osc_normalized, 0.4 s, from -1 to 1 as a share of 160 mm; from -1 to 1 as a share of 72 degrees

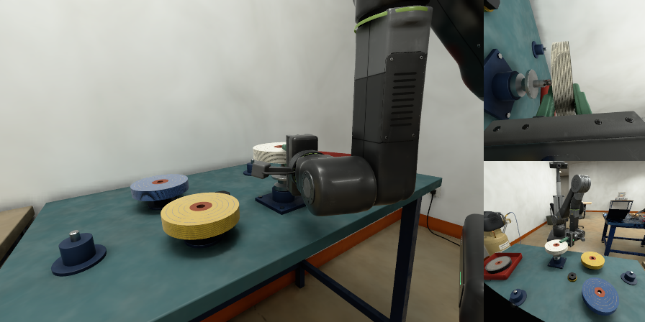R 481 54 138, 74 -67 0, 0 0 100, 26. Camera 201 490 243, 69 -69 -22, -72 -69 -5

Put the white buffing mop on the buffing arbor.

[-0.001, -0.006, -0.030, 0.000, 0.000, 0.000, 1.00]
